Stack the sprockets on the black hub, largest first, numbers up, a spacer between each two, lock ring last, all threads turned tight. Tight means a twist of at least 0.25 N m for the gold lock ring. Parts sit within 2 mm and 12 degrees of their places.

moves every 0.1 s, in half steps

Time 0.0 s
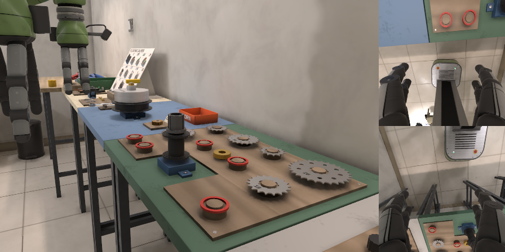C513 R444517339500600500463500593126t518426647i518574647m482574647r482426647e370472329 L431517428500600500537500407126t518574647i518426647m482426647r482574647e355470422

R498500500 L498498500
hold
Re504512500 Le502498500
hold
hold
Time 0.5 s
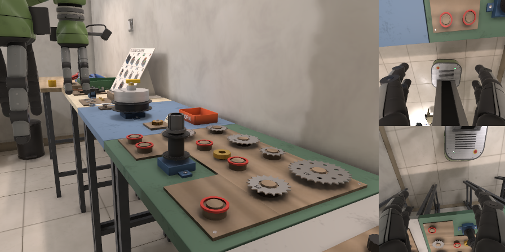C513 R444517339500600500463500593126t518426647i518574647m482574647r482426647e370473329 L431517428500600500537500407126t518574647i518426647m482426647r482574647e355470422

hold
hold
hold
B505496501
R498498500 B514490503
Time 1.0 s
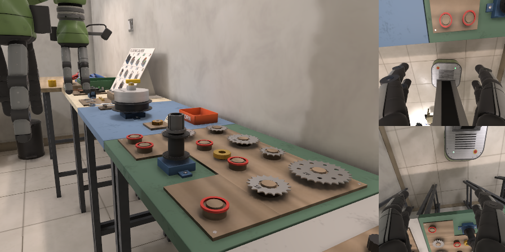C513 R445516339500600500463501593126t518426647i518574647m482574647r482426647e371473329 L431516427500600500537500407126t518574647i518426647m482426647r482574647e356470422

B524484506
B533478508
B541473510
B548468511
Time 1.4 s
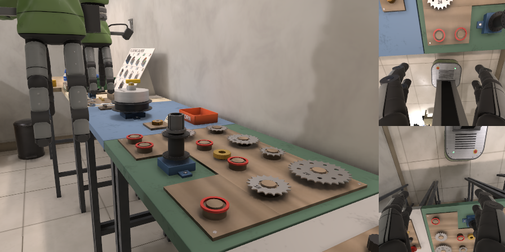C513 R463516338500600500460500592126t518426647i518574647m482574647r482426647e387473327 L447516426500600500540500408126t518574647i518426647m482426647r482574647e370470419

B552465512
R500500500 B554463513
B556463514
B556463514
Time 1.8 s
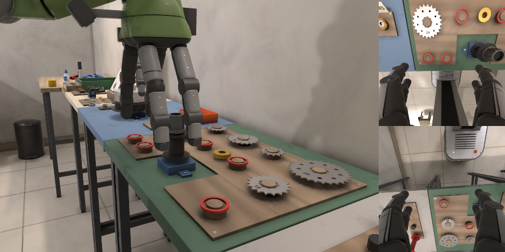C513 R493517338500600500457500590126t518426647i518574647m482574647r482426647e416473323 L473517425500600500543500410126t518574647i518426647m482426647r482574647e395470415

B554464513
B550467512
B545470511
B538474509
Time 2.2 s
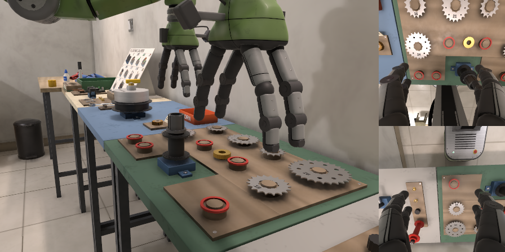C513 R519517338500600500453500589126t518426647i518574647m482574647r482426647e443473321 L496517425499600500546500411126t518574647i518426647m482426647r482574647e419470412

B530479507
B521486505
B512492503
hold
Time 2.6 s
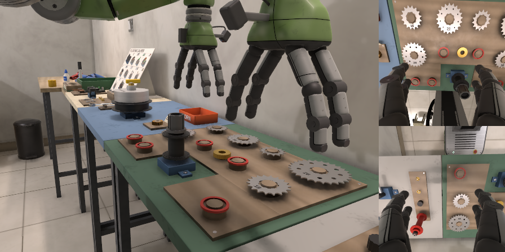C513 R528517339500600500452500588126t518426647i518574647m482574647r482426647e454473320 L505517425499600500548500412126t518574647i518426647m482426647r482574647e429470411

hold
hold
hold
hold
